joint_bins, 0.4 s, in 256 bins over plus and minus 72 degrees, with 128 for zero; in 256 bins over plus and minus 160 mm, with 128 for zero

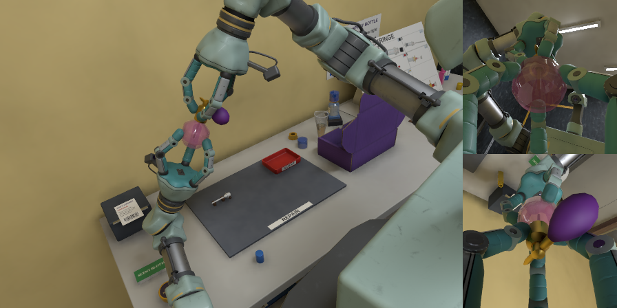R joints 100 20 -52 98 -133 128 118, 489 -11 407, 28 42 -87, -19 91 38, 18, tips 0 -19 146, 11 12 146, -15 5 146. L joints 41 -2 -19 66 -47 99 -116, 504 12 354, -27 -40 87, 25 85 47, 43, tips 0 29 145, 27 -14 146, -24 -16 146. Torso joints 378. Base. Camera 20 278 668, 67 -48 -56, -65 -75 -14

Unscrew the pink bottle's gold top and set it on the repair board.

135 133 117 128 144 114 57 6 128 128 128 130 125 128 129 129 128 132 136 111 127 145 126 195 50 128 128 128 127 128 128 127 129 129 128 128 128 128
